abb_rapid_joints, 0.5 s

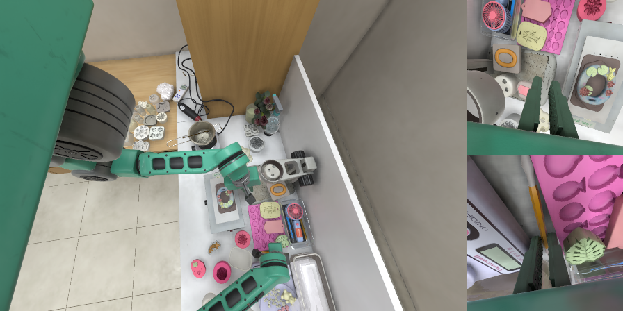R joints -23 -28 30 83 147 82 7, 384 -112 -1, 30 -3 -95, 10 100 0, 11. L joints -9 -68 53 116 158 102 -114, 281 149 186, 25 -21 -95, -97 0 -25, 13. Torso joints 373. Base. Camera 208 55 820, 5 36 -93, 99 -14 0
T_ROB_R: MoveAbsJ [-23.0,-28.0,29.7,83.0,147.3,81.9,7.3], vmax, fine, tool0;
T_ROB_R: g_MoveTo 10.8;
T_ROB_L: MoveAbsJ [-9.2,-67.5,53.3,115.5,157.8,102.5,-113.8], vmax, fine, tool0;
T_ROB_L: g_MoveTo 12.9;
Set_torso [373.3];
Set_base [0.0,0.0,0.0];

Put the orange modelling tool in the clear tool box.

T_ROB_R: MoveAbsJ [-23.0,-28.0,29.6,82.9,147.3,81.7,7.4], vmax, fine, tool0;
T_ROB_R: g_MoveTo 0.0;
Set_base [-0.1,0.0,0.0];
